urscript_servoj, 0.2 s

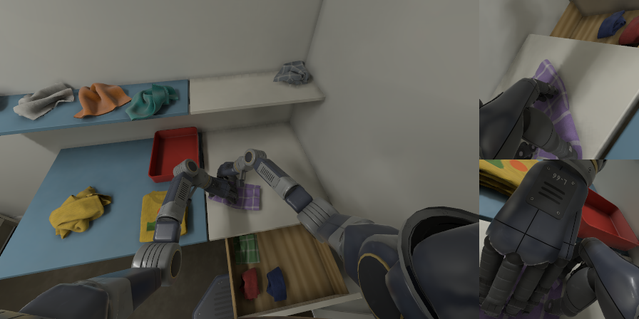R joints 11 36 -44 48 59 -53 -58, 549 -29 779, -3 5 -100, 44 90 3, 38, tips 10 4 124, 21 57 125, 4 57 125, -12 50 118, -28 76 109. L joints -17 31 8 49 35 -82 -110, 477 -3 773, 12 -6 -99, 38 93 -1, 96, tips 11 8 124, 21 -106 124, 4 -106 125, -12 -107 122, -28 -104 102. Torso joints 665. Base. Head -10 52. Camera 112 -18 1519, 60 -10 -79, -17 -98 0
servoj([0.1989, 0.6294, -0.7649, 0.8376, 1.0363, -0.9314, -1.0102]) # right
rq_move(154) # right
set_thumb([0.010, 0.004, 0.124]) # right
set_index([0.021, 0.057, 0.125]) # right
set_middle([0.004, 0.057, 0.125]) # right
set_ring([-0.012, 0.050, 0.118]) # right
set_little([-0.028, 0.076, 0.109]) # right
servoj([-0.2935, 0.5363, 0.1317, 0.8533, 0.6067, -1.4339, -1.9260]) # left
rq_move(0) # left
set_thumb([0.011, 0.008, 0.124]) # left
set_index([0.021, -0.106, 0.124]) # left
set_middle([0.004, -0.106, 0.125]) # left
set_ring([-0.012, -0.107, 0.122]) # left
set_little([-0.028, -0.104, 0.102]) # left
set_torso([0.665])
set_base([0.000, 0.000, 0.0000])
set_head([-0.1741, 0.9064])

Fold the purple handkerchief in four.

servoj([0.1965, 0.6284, -0.7629, 0.8291, 1.0401, -0.9270, -1.0181]) # right
rq_move(151) # right
set_thumb([0.011, 0.004, 0.124]) # right
set_middle([0.004, 0.057, 0.126]) # right
set_little([-0.028, 0.077, 0.109]) # right
servoj([-0.2924, 0.5378, 0.1327, 0.8459, 0.6079, -1.4318, -1.9299]) # left
rq_move(1) # left
set_middle([0.004, -0.106, 0.126]) # left
set_base([0.000, 0.000, 0.0002])
